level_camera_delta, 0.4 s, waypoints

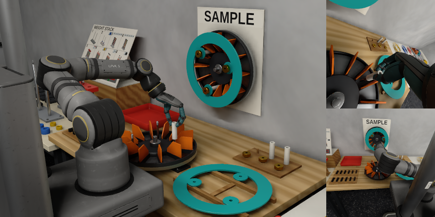R 19 484 1296, 0 100 0, 96 0 -27, 9, tips 13 28 105, 18 49 105, 3 52 105. Base. Camera 1430, -1 31 95, 100 4 0

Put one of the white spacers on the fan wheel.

R501549500500500500491t500507498i499496499m500496498 B500500500
